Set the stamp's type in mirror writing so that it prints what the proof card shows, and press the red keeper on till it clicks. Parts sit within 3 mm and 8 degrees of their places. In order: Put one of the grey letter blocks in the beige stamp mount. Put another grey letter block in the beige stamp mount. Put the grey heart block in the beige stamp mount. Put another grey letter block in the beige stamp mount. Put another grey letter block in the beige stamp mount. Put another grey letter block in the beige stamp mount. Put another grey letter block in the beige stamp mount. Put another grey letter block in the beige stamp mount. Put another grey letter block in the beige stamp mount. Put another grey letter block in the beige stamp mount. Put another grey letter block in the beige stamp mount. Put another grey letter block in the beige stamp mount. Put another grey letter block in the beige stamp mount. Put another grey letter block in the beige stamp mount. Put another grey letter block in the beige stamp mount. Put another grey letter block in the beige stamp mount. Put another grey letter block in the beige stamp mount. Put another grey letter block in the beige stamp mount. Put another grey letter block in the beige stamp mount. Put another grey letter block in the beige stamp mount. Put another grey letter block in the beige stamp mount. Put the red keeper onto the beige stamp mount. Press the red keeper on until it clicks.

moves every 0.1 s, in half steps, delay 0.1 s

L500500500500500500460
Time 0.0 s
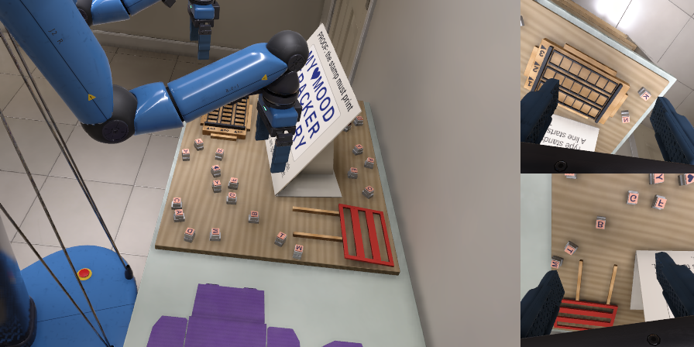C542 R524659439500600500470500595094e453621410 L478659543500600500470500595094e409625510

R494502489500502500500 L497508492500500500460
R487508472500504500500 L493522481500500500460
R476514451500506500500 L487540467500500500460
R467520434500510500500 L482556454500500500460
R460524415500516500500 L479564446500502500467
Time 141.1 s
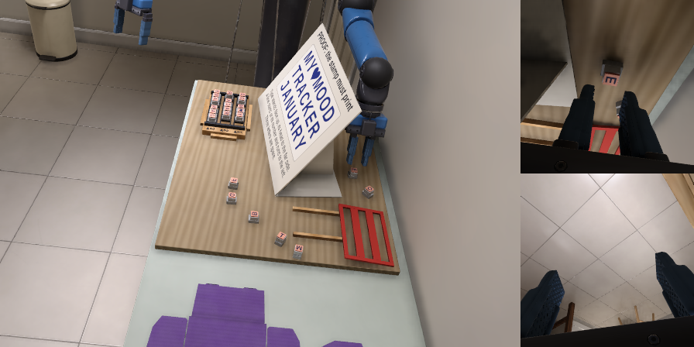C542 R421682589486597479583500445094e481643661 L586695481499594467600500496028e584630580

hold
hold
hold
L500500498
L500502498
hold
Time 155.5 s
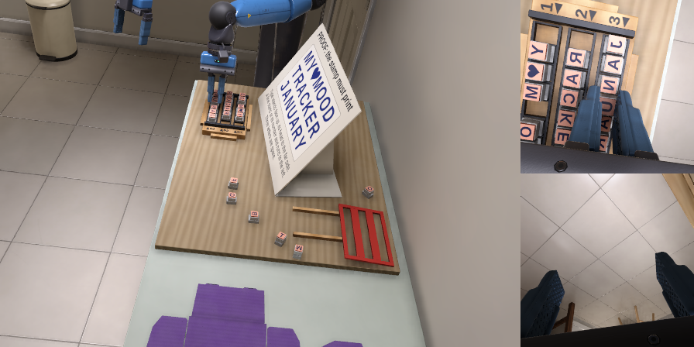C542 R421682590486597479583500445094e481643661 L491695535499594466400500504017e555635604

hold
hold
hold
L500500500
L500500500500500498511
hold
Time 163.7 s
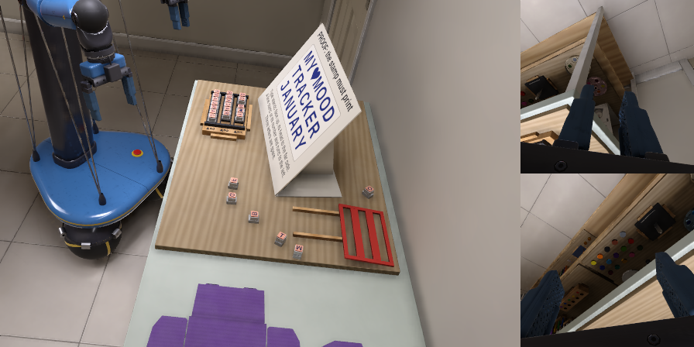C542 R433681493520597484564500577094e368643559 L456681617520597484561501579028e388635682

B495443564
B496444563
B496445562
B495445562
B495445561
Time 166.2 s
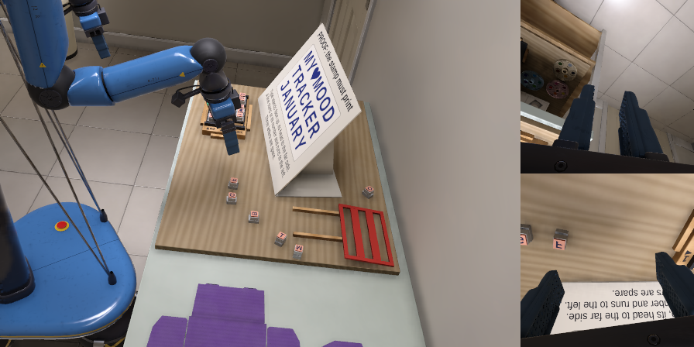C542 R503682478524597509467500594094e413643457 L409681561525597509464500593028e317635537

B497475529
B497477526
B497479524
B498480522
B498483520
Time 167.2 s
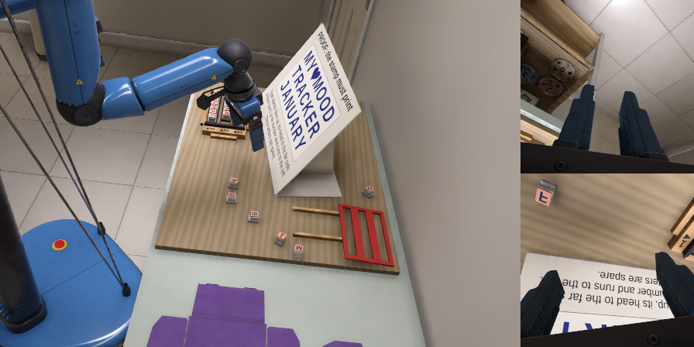C542 R515682483522597513451500587094e430643446 L407681549523597513448500585028e322635509

B499495505
B500497503
hold
hold
hold
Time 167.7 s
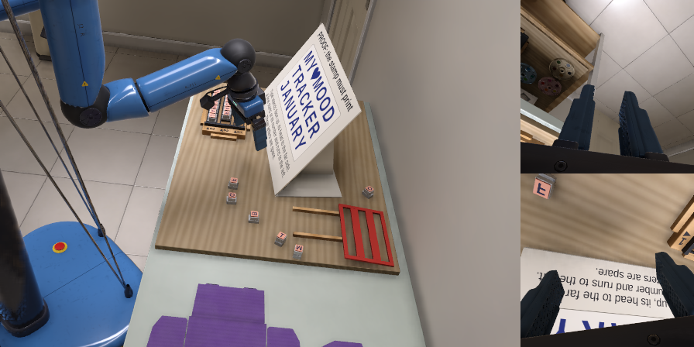C542 R516682484522597513449500586094e431643445 L408681547522597514447500584028e323635506

E487499
E461497
E427494
E397492
E377490
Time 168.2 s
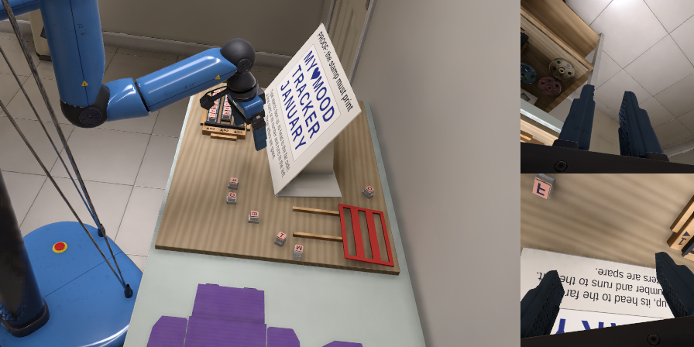C542 R516682484522597513449500586094e431643445 L408682547522597514447501585028e323635506

E373490
E385490
E411493
E446495
hold
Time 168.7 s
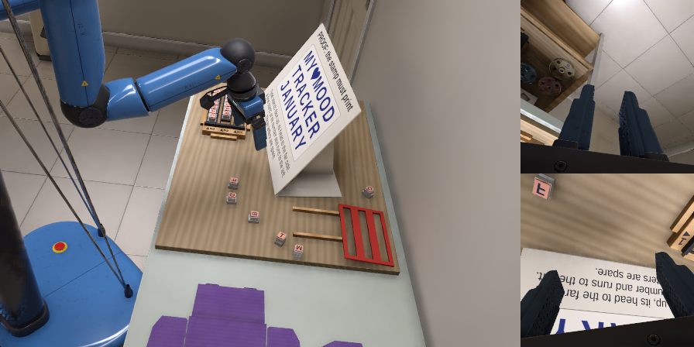C542 R516682484522597513449500586094e431643445 L407682547522597513447501585028e323635506

hold
hold
hold
hold
hold
R507502482500502500460
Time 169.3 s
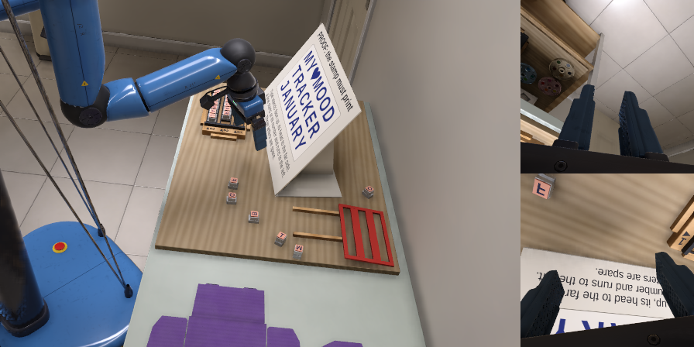C542 R516682484522597513449500586094e431643445 L407682547522597514447501585028e323635506

R515502463500506502460
R522504443498512504460
R529506428496518506500
R536508410495524508460
R541508398495530510461
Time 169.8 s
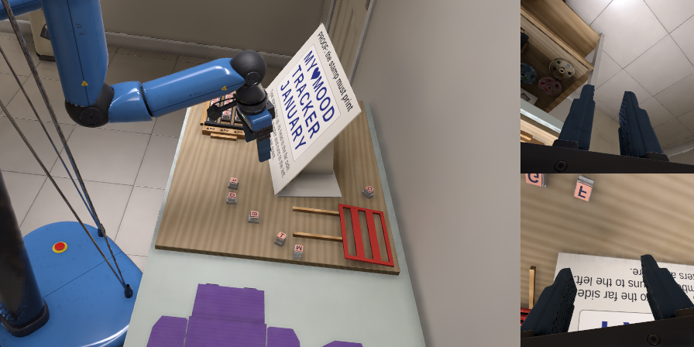C542 R522683469520598509459499591060e433643446 L407682547522597513447501585028e323635506

R543508393495534512500
R541510391495538512500
R543508391495540514500
R543508391497538514500
R543512391497536512500
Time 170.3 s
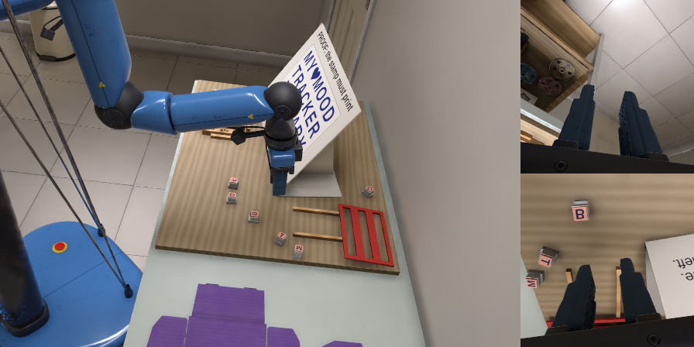C542 R534685439509600502492499600028e448641445 L407682547522597513447501585028e323635506

R541516397499532512500
R536522410499526508500
R529530428500520506500
R517536453498514504500
R510534477498508502500
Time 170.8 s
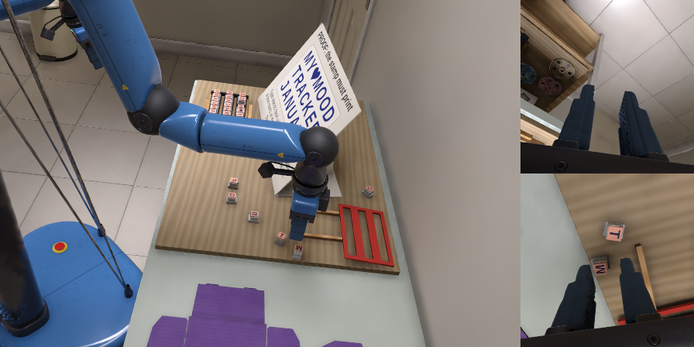C542 R544692415501600501517499598028e465636437 L408681547522597514447501585028e323635506

R502520494500504500500
R500506500
R500500500
hold
hold
hold
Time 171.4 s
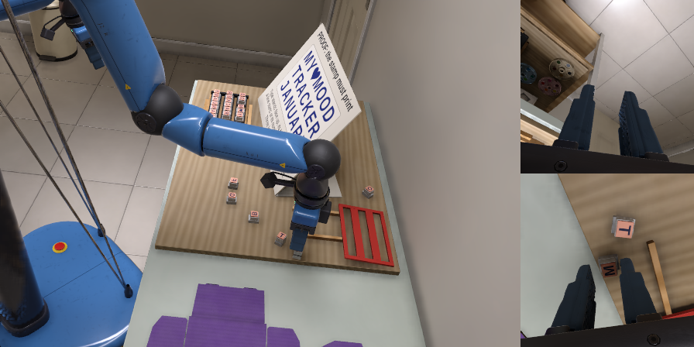C542 R544696413500600500520500598028e467635436 L407682547522597514447501585028e323635506

R502520502
R504536502
R502534502
R500520500498500500472
R500510500
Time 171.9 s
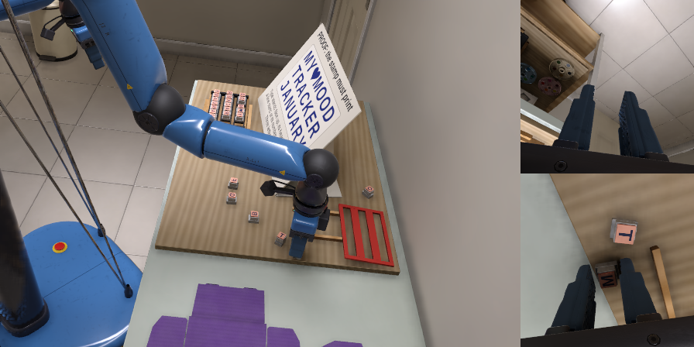C542 R545702414500600500520500598028e468635436 L408682547522597514447501585028e323635506

R500502500500500500500
hold
R500496500
R500482500
R500462504
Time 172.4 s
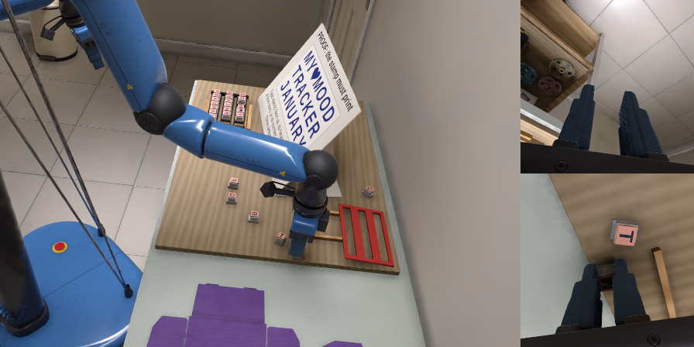C542 R545702414500600500520500598017e468635436 L408682547522597514447501585028e323635506

R493446518500492500500
R485442537500484500500
R477458571500472500500
R467476598500462502500
R462490612500454502500
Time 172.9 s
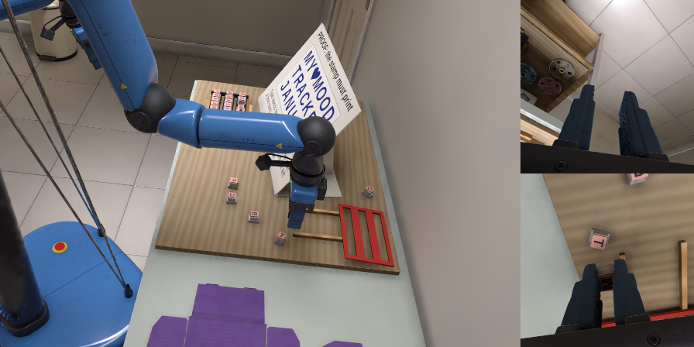C542 R541690425500600499504501600017e463637439 L407681547522597514447500584028e323635506

R462496614502448500500
R462500614502442500500
R462500614502440500500
R462500614502438502500
R462502614500434502500
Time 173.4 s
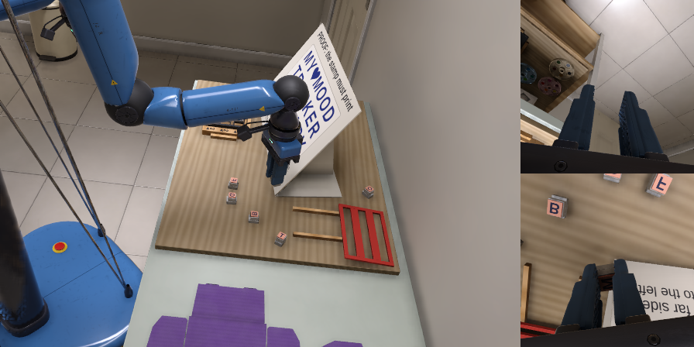C542 R530689456500600499453501588017e452640448 L408682547522597514447500585028e323635506

R462502614500434500500
R462500616502436500500
R462500616502438500500
R462500614502440500500
R462500612502446500500
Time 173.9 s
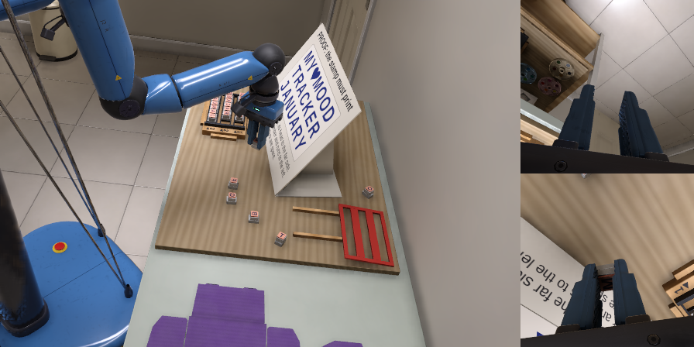C542 R520689488500600499411501545017e448641453 L407682547522597514447500585028e323635506

R464500612502452502500
R467504600502460502500
R472506584502470500500
R480508565502478500500
R485510543500486500500
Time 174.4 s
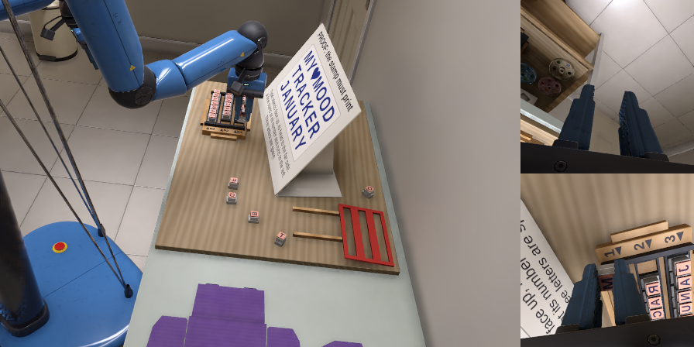C542 R511690514500600500400500509017e451639461 L408682548522597514447500585028e323635506

R493506522
hold
R500500500502500500500
hold
R500502500
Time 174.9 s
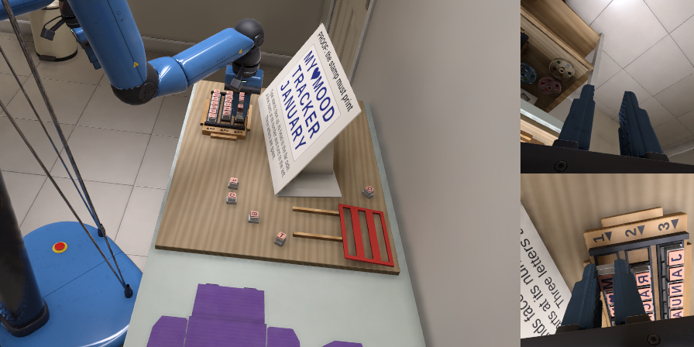C542 R509691519500600500400500505017e451639464 L408682547522597514447501585028e323635506

R500512502
R502522502500498500500
R502524502
R500522500
R498518500
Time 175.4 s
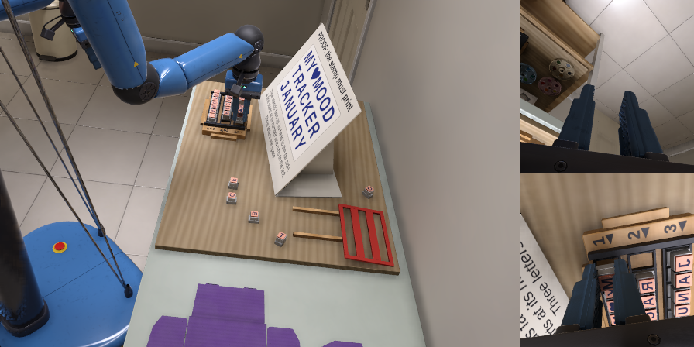C542 R509696519500600500400500504017e452639464 L407682547522597513447501585028e323635506

R500514500
R500508500
hold
hold
hold
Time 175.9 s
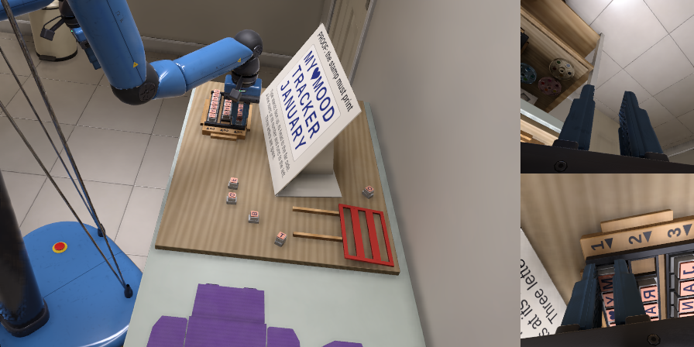C542 R509699519500600500400500504017e451639464 L407682547522597514447501585028e323635506

hold
hold
hold
R500498502
hold
hold
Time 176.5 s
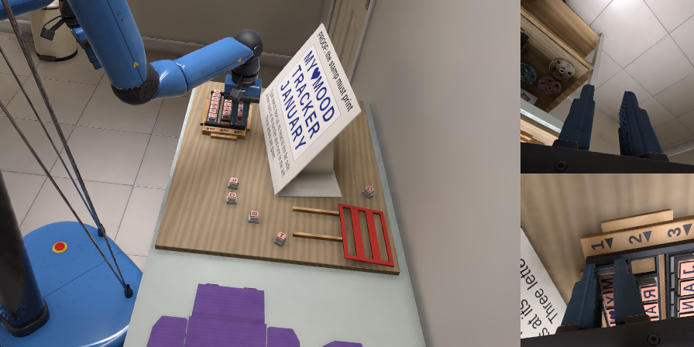C542 R509698519500600500400500504017e451639464 L407682547522597514447501585028e323635506

hold
R500500500500500500511
hold
hold
hold
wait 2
